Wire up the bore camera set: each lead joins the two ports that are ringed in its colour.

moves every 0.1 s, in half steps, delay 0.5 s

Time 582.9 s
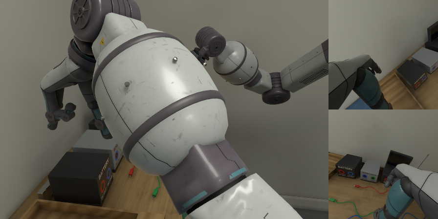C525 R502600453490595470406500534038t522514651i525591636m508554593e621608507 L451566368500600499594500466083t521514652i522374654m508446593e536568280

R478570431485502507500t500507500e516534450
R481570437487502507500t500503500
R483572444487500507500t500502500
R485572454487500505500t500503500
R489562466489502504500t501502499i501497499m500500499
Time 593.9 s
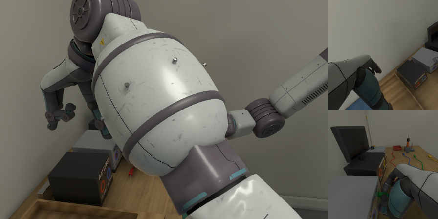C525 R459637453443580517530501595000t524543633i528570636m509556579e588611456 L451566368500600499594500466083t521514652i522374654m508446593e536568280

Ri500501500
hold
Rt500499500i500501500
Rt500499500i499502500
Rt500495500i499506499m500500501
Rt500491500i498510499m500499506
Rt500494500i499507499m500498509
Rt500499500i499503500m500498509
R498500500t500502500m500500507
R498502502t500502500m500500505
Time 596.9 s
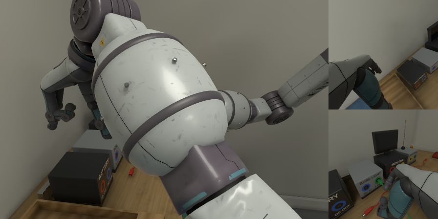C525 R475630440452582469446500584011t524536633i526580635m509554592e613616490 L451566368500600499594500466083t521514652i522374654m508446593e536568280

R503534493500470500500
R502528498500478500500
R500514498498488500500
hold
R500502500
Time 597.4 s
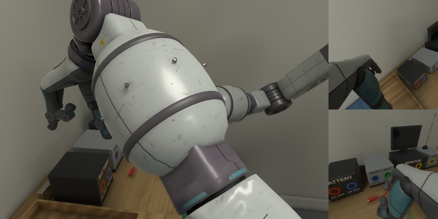C525 R477636436465583456421500561011t524536633i526580635m509554592e616611501 L451566368500600499594500466083t521514652i522374654m508446593e536569280

hold
hold
R487504495
R466510484
R452518475
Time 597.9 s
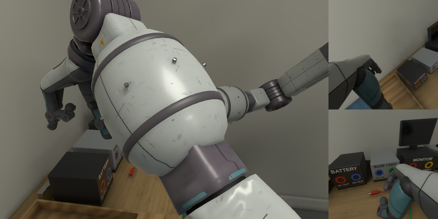C525 R477639436469582453417500555011t524536633i526580635m509554592e617609504 L451566368500600499594500466083t521514652i522374654m508446593e536569280

R449522472502500498500e454496464
R459526480e465498470
R473526489e482502479
R491534496e497508484
R498532500e504508491
R498524500
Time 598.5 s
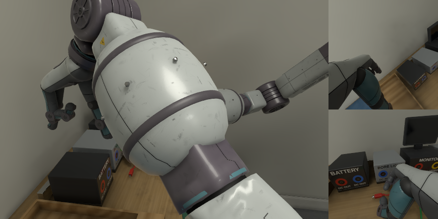C525 R468643431470583453417501555011t524536633i526580635m509554592e610609498 L451566368500600499594499467083t521514652i522374654m508446593e536569280

hold
Ri500501500
hold
Rt500499501m500500501
Rt500502501i501496500
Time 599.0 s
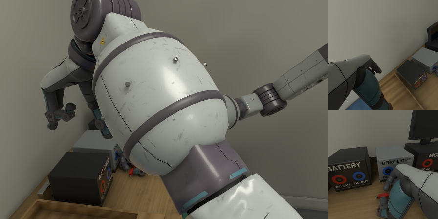C525 R466649430469583453417500556010t524536633i526580635m509554592e608610494 L451566368500600499594500466083t521514652i522374654m508446593e536568280

Rt500504501
R498502500i500495500
Rt499503500i500495500
R500502500t499503500i500495500
R500502500i501495500
Rt499499500i500499500
Rt500508496i502492495m500500498
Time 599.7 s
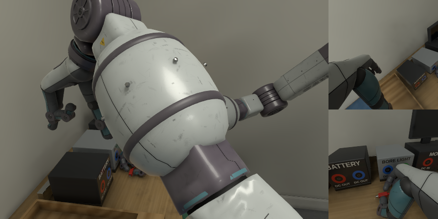C525 R466649430469583453417501555005t525539633i527576635m509554593e608610494 L451566368500600499594500466083t521514652i522374654m508446593e536568280

Rt501518491i503483490m500499496
Rt502524488i504478487
Rt502519491i502482490m500500496
Rt501516493i500485492m500500496
Rt501513494i501487493m500500496
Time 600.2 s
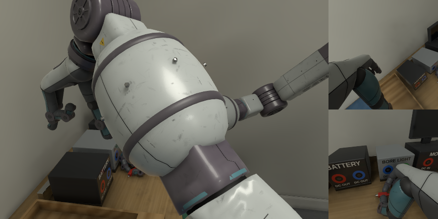C525 R466649430470583453417501555001t525541633i527570635m509554593e608610494 L451566368500600499594500466083t521514652i522374654m508446593e536568280

Rt501516492i502485491m500500496
R500500500t502519491i503482489m500500496
R500490500t503521489i504479487m500500496
R500474500t503523487i502478485m500500496
R505460497t503519489i503481487m500501497
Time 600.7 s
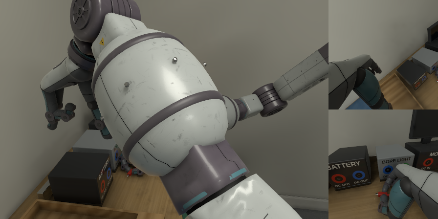C525 R466649430469583453417501555000t524543633i528570636m509554586e608610494 L451566368500600499594500466083t521514652i522374654m508446593e536568280

R514456491500502500500t504516492i503484490m500501497
R527450480500506500500t503512495i502488493m500501497
R539438470500510500500t503510495i502489494m500502498e508506498
R536440456500518500500t502512494i502488493m500501500e500512480
R524456446500528500500t502514492i502486491e487522447
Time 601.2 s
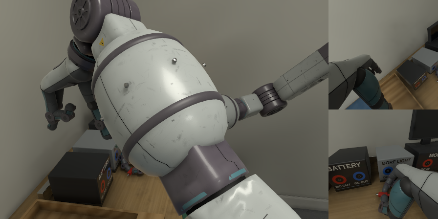C525 R466646430469583453417501555000t523543633i528570636m509554580e607610495 L451566368500600499594500466083t521514652i522374654m508446593e536568280

R510478439500534500500t502517491i503483490e477530419
R500490439500538500500t503519490i503481488m500500501e471528408
R492496442500540500500t503521488i503480486e466522405
R489500445500540500500t504523487i504478485
R490504451502538500500
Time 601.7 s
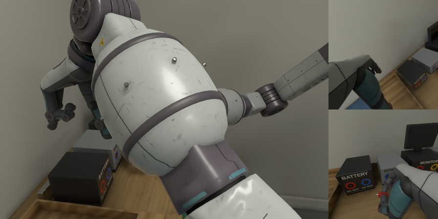C525 R473631422463582457425501566000t524543633i528570636m509556578e608612490 L451566369500600499594500466083t521514652i522374654m508446593e536568280

R491504455502538500500
R492506461502538500500
R491510465502540500500e462488424
R492512469500540500500e454476442
R491512475500538500500e450468453
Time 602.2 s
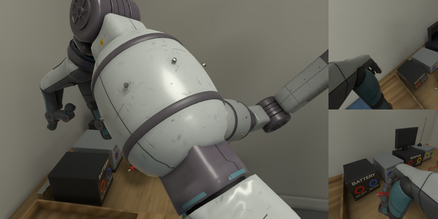C525 R472630409452582469448501586000t524543633i527570636m509556578e601618467 L451566368500600499594499466083t521514652i522374654m508446593e536568280

R492514481502538498500e452466455
R491514486502538498500e452464455
R491514486500538500500e452462455
R489516488500538500500e454460454
R488514490500534500500e454458454
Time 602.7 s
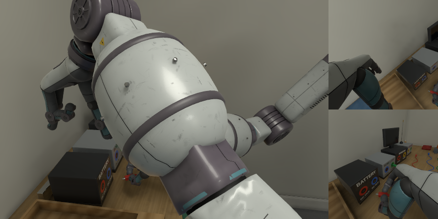C525 R469632401444582489483501599000t524543633i527570636m509556578e591615449 L451566368500600499594500467083t521514652i522374654m508446593e536568280

R484512491500530498500e457456460
R481510496500522498500e460458471
R473506499500512498500e463458487
R476502503e473468497
Re488484500
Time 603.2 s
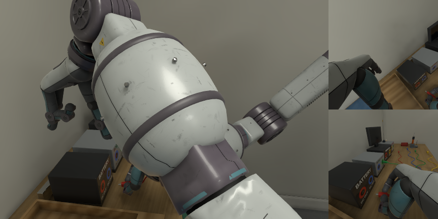C525 R466636398443582509517501599000t524543633i527570636m509556578e579605438 L451566368500600499594500467083t521514652i522374654m508446593e536568280

Rt505522488i505479486
R502500500500500500500t504518491i504482489m500501498
R500500500t503514493i503486492m500501497
Rt503511495i502489494m500500499
hold
